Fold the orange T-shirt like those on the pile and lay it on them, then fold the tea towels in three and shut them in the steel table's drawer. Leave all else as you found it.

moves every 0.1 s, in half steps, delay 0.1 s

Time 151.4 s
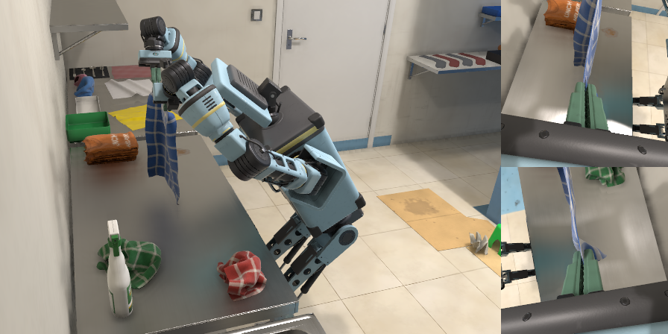C528 R422647671504586450405488473002e454655739 L438647621471569566595512529003e506664571

R468504490506506521500 L467502488497500518500
R467504488508506522500 L466504487497500518500
R464504488506506523500 L464504488497502518500
R464504488506506523500 L463502489496500521500
R464502488507506525500 L463502489496500521500
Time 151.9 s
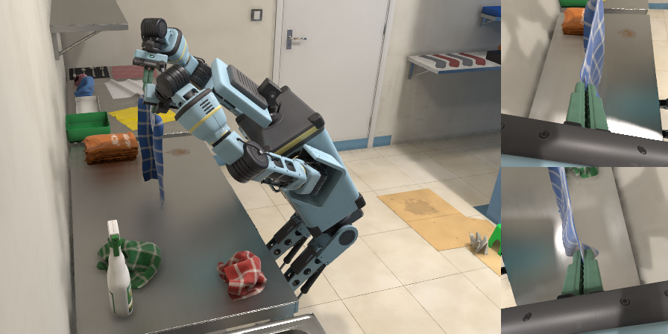C528 R414648669485588455407473476002e456653736 L429648618461565565592527528003e504666571

R463502486509506524500 L464502488496502521500
R463502486509506524500 L464502488496502521500
R463502486507506525500 L463502489496500521500
R464502488507506525500 L463502489496500521500
R466502489506506523500e505494493 L466502489498502520500
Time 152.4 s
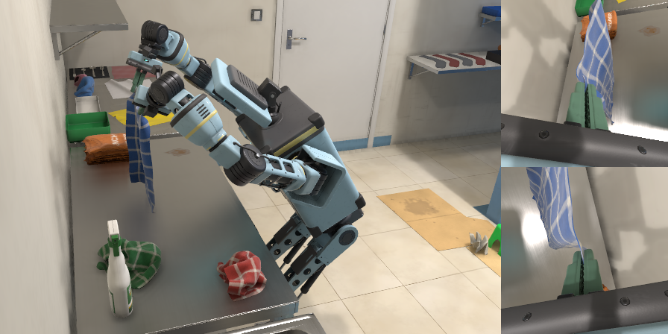C528 R404649665464586464414454478002e457652731 L419649615449559563585546526003e503669571

R464502488506506523500 L464504488498502520500
R467500488508506522500 L466502489498500520500
R468500490508506522500 L467502491497500518500
R470500491506506521500 L470502488497500518500
R471500490505504519500 L471500490498500517500
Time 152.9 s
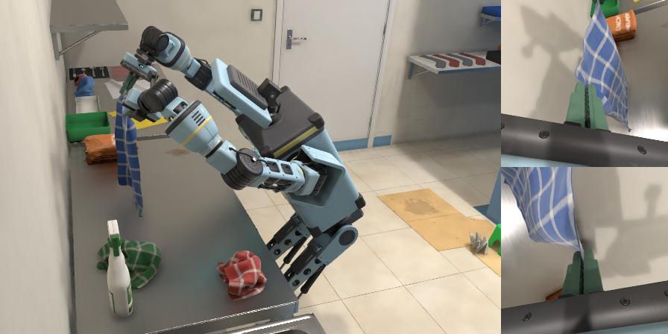C528 R394649662445579472424439479002e458652728 L410650612440551562576561523003e500672571

R474500490505504519500 L474500490497500515500e499504498
R477500491505504516500 L475502492497500513500
R479498494503504513500 L481500492499500511500
R489500496502502509500 L487502497
R496500498 L496500498500500503500
